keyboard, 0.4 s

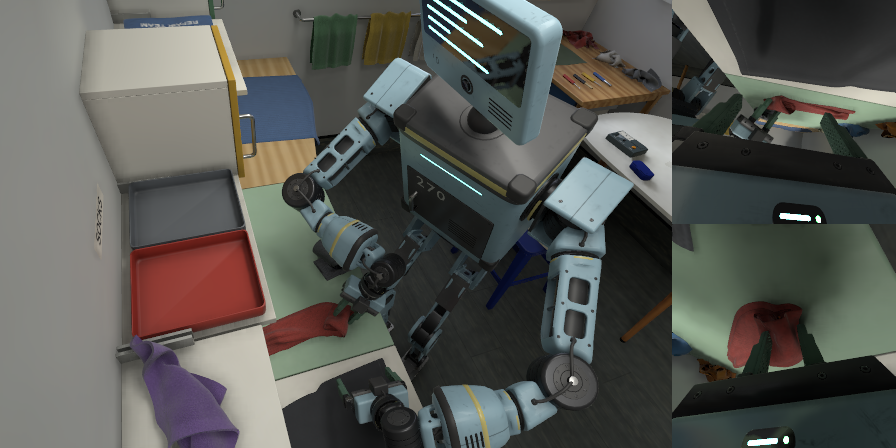R 119 988 535, -42 90 -13, 88 37 -30, 36. L 159 933 344, -20 67 72, -96 0 -27, 110. Base. Camera 1012, 7 75 66, 100 -10 0

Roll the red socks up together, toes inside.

R> d1 f1 x13
